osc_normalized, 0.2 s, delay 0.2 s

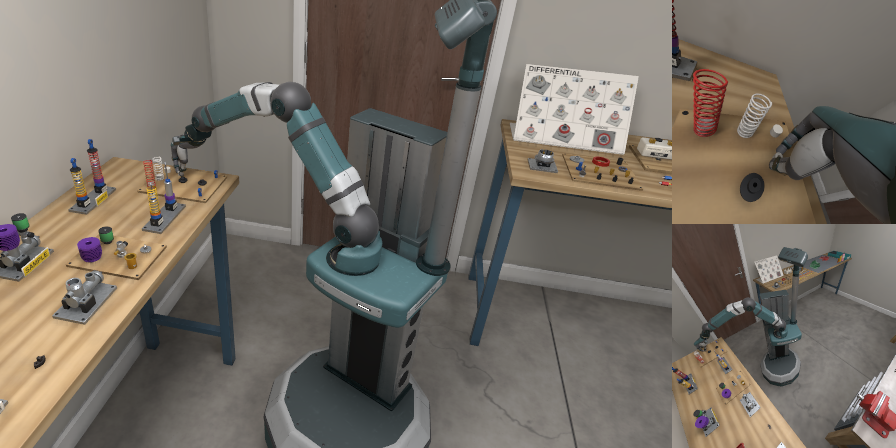R 82 -670 15, 16 -3 -99, -21 -98 0, 1, tips 15 36 125, 16 59 125, 6 44 71. Base. Camera 968 582 790, -68 -49 -54, -61 79 6

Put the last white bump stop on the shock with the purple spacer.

[0.004, 0.005, 0.045, 0.000, 0.000, 0.000, 1.00, -0.005, -0.007, -0.001, 0.000, 0.010, -0.001, 0.000, 0.001, -0.014, 0.000, 0.000, 0.000]
